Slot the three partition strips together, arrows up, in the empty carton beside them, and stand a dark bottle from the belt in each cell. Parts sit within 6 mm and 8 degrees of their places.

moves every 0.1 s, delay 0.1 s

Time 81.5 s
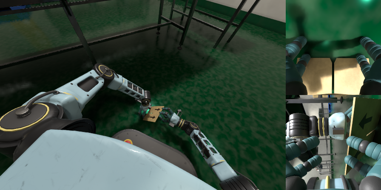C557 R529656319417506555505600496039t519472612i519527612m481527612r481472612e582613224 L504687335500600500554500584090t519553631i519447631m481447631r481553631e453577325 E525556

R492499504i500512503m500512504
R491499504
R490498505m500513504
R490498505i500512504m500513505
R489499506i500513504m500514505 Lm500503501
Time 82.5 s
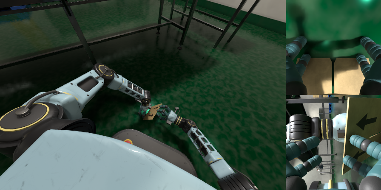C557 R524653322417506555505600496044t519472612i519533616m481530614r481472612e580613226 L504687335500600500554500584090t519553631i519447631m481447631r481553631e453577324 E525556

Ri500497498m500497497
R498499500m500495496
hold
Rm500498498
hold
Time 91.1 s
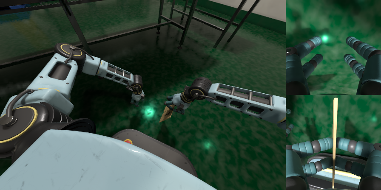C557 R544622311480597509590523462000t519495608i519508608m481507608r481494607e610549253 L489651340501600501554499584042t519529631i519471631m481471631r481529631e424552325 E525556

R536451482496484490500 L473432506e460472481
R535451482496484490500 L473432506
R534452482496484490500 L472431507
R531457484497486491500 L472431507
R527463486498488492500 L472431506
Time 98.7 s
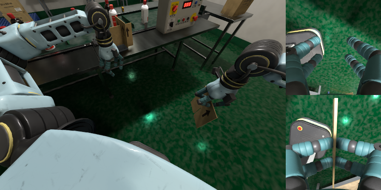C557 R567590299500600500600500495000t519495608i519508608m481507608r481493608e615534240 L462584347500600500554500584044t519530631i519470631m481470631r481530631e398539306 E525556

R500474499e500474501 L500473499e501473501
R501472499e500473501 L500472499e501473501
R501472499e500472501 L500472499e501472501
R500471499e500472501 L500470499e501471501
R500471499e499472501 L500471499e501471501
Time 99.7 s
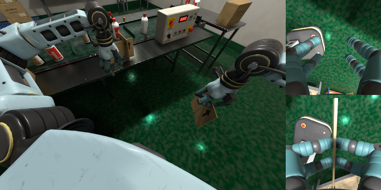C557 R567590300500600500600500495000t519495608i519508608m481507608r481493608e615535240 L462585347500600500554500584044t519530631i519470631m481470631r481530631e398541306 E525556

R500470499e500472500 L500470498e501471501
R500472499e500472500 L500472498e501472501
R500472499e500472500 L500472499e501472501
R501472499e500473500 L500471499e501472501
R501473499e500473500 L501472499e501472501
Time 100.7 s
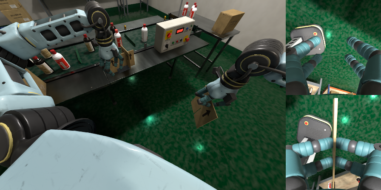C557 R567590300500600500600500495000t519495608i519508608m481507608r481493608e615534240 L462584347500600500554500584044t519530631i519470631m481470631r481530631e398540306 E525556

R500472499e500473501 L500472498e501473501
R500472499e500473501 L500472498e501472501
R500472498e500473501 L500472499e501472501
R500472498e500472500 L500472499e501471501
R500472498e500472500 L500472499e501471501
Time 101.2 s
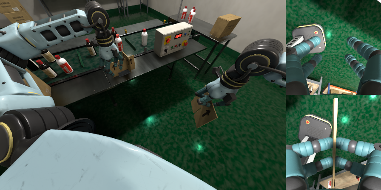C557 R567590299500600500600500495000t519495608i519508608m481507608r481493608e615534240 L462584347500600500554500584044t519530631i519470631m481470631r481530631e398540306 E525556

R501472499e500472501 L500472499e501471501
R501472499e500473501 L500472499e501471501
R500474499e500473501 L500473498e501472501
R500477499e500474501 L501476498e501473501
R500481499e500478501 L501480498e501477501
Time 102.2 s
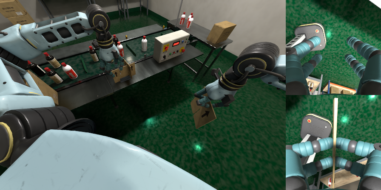C557 R567592299500600500600500495000t519495608i519508608m481507608r481493608e616534240 L462586347500600500554500584044t519530631i519470631m481470631r481530631e398540306 E525556

hold
B501501501
B505504505
B511510512
B518517519
B525523526
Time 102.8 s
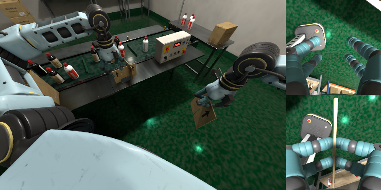C556 R567592300500600501600500495000t519495608i519508608m481507608r481493608e614535244 L462586348499600501554500584044t519530631i519470631m481470631r481530631e396540309 E525556

B530529532
B535534538
B540538543
B543542547
B546545550
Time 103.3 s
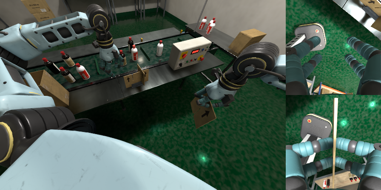C557 R567592300500600500600500495000t519495608i519508608m481507608r481493608e614534246 L462586347500600500554500584044t519530631i519470631m481470631r481530631e395540308 E525556

R498499500 B548548553
B549549555
B549550555
B549549554
B548547552
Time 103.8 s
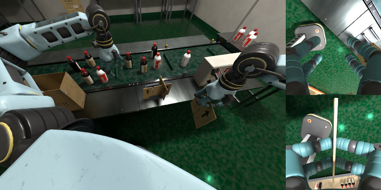C557 R567592299500600500600500495000t519495608i519508608m481507608r481493608e614534245 L462586347500600500554500584044t519530631i519470631m481470631r481530631e394540307 E525556

B546545550
B543542547
B539538543
B535533538
B530528532
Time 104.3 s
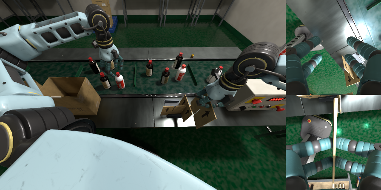C557 R567592299500600500600500495000t519495608i519508608m481507608r481493608e615534242 L462586346500600500554500584044t519530631i519470631m481470631r481530631e396540306 E525556

B524522525
B517517518
B511510512
hold
hold
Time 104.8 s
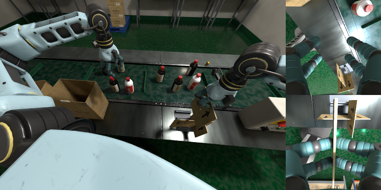C557 R567592299500600500600500495000t519495608i519508608m481507608r481493608e616534238 L462586346500600500554500584044t519530631i519470631m481470631r481530631e398540305 E525556

hold
R501504499 B500500500
R501510501
R502519501
R505526499500499499500
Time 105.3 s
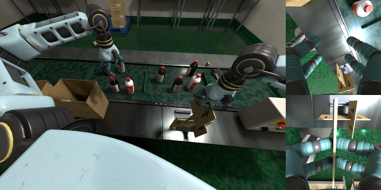C557 R567594300500600500600500495000t519495608i519508608m481507608r481493608e616536240 L462586347500600500554500584044t519530631i519470631m481470631r481530631e398540306 E525556

R506531498500499499500
R505534497
R503533498
R501530498
R500522499
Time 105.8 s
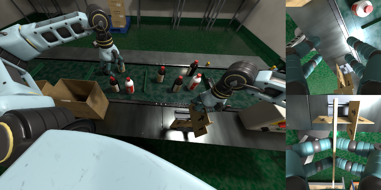C557 R569608300501600500600499496000t519495608i519508608m481507608r481493608e616541241 L462586347500600500554500584044t519530631i519470631m481470631r481530631e398540306 E525556

R500515499
hold
hold
R500500498
hold
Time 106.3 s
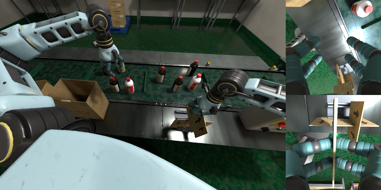C557 R569613300501600500600499496000t519495608i519508608m481507608r481493608e616543241 L462586347500600500554500584044t519530631i519470631m481470631r481530631e398540306 E525556

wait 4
R500500498
hold
hold
R500500499
R500500500499500500500
R499502500
R499503501498500500500
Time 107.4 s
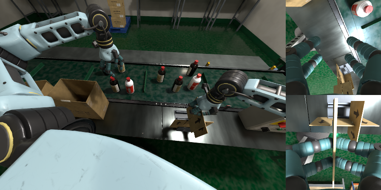C557 R569613300501600499600499496000t519495608i519508608m481507608r481493608e616543242 L462586347500600500554500584044t519530631i519470631m481470631r481530631e398540306 E525556

R499506501
R499508501
R499510499499499500500
R500511498
R500511498
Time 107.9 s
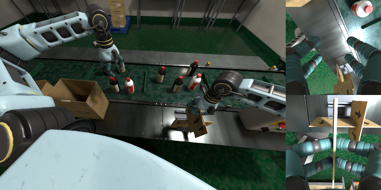C557 R568616300501600497600499496000t519495608i519508608m481507608r481493608e615545243 L462586347500600500554500584044t519530631i519470631m481470631r481530631e398540306 E525556

R500511499
R500508499e499500502
R500505499
hold
R500501498
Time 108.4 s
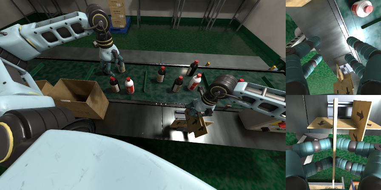C557 R568620300501600497600499497000t519495608i519508608m481507608r481493608e615545244 L462586347500600500554500584044t519530631i519470631m481470631r481530631e398540306 E525556

hold
hold
R501504499
R501510499
R500519499
R500525498
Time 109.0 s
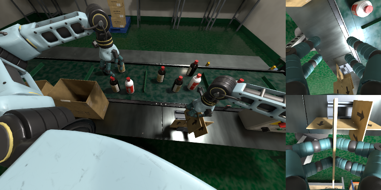C557 R569622300501600497600499497000t519495608i519508608m481507608r481493608e615546244 L462586347500600500554500584044t519530631i519470631m481470631r481530631e398540306 E525556

R501528498500501500500
R501527498
R501525498
R500523498
R500522498
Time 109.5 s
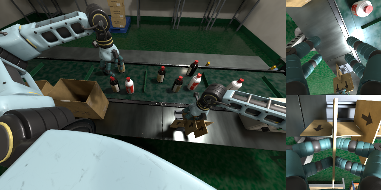C557 R569634300501600496600499496000t519495608i519508608m481507608r481493608e614552247 L462586347500600500554500584044t519530631i519470631m481470631r481530631e398540306 E525556

R500522498
R500521498
R500518499
R500513498
R500508499
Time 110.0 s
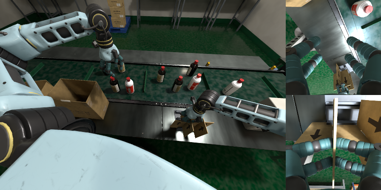C557 R569643300501600496600499496000t519495608i519508608m481507608r481493608e613556248 L462586347500600500554500584044t519530631i519470631m481470631r481530631e398540306 E525556

hold
hold
R501501499
R501501499
hold
Rt500503498i500493495m500494496r500506496
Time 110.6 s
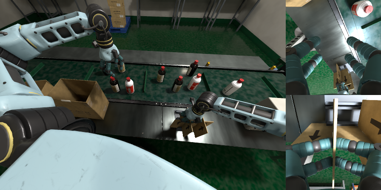C557 R569645300501600497600499496000t519494608i519508608m481507608r481493608e613557248 L462586347500600500554500584044t519530631i519470631m481470631r481530631e398540306 E525556

Rt500501500i500498499m500498499r500502499
Rt500499500i500501500m500501500r500499500
Rt500497500i500503500m500503500r500497500
Rt500495500i500505500m500505500r500495500
Rt500488500i500511500m500511500r500489500
Rt500489501i500509501m500509501r500491501
Rt500493501i500505501m500505501
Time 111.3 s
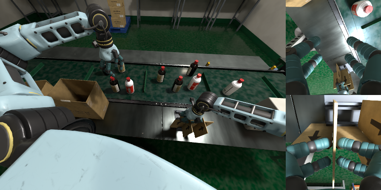C557 R569645300501600497600499496014t519486608i519516608m481515609r481486608e612557248 L462586347500600500554500584044t519530631i519470631m481470631r481530631e398540306 E525556

Ri500501501
hold
Ri500499500
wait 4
R500497499
R500494499
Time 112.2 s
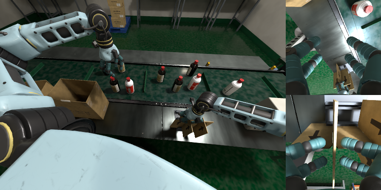C557 R569645300501600497600499496021t519481609i519518609m481518609r481482609e613557248 L462586347500600500554500584044t519530631i519470631m481470631r481530631e398540306 E525556

R500489499
R500484499
R500476498
R501469498501500501500e504483495
R501466499502500501500e505483493
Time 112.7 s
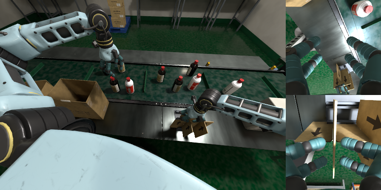C557 R569637300501600497600499496021t519481609i519518609m481518609r481482609e614553246 L462586347500600500554500584044t519530631i519470631m481470631r481530631e398540306 E525556

R500466499e504484493
R500472499502500501500
R500480499
R500489498
hold
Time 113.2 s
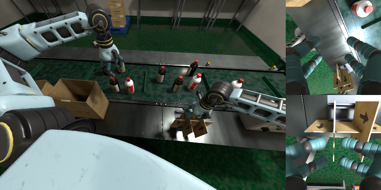C557 R569626300500600500600500496021t519481609i519518609m481518609r481482609e616548243 L462586347500600500554500584044t519530631i519470631m481470631r481530631e398540306 E525556

R500498499
hold
hold
Rm500501500
Rt500495507i500505507m500506507r500495507
Rt500481518i500520519m500520518r500480519
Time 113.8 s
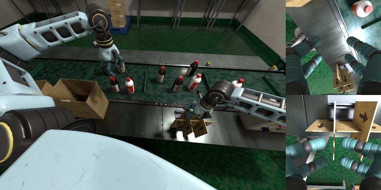C557 R569625300500600500600500496022t519480611i519519610m481519611r481481610e616548243 L462586347500600500554500584044t519530631i519470631m481470631r481530631e398540306 E525556

Rt500465521i500537522m500537521r500463522
Rt500461514i500538516m500538516r500462516
Ri500532506m500532506r500468506
Rt500488501i500518500
Rt500494500m500508499
